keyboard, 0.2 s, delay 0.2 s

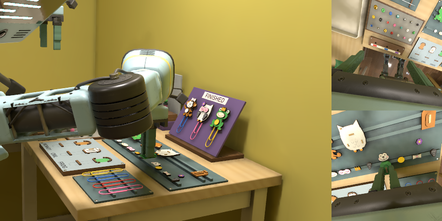R -29 311 999, 1 100 0, 48 0 -87, 13. L -363 82 1339, 0 100 0, 57 0 -82, 110. Base. Camera 346, 1 20 98, 100 -5 0

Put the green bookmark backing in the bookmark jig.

R> a39 f2 w4 x4
